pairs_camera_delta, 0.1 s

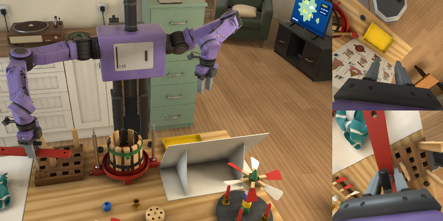R -531 165 1236, -3 83 56, 4 -56 83, 36. L 171 -98 1389, -3 83 56, 77 -34 55, 42. Base. Camera 1019, 3 -83 -56

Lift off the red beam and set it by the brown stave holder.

R: position x=+0 y=-2 z=+0 rotation rx=+0.0 ry=-0.2 rz=+0.3 grip=-36 | L: position x=+0 y=+0 z=+1
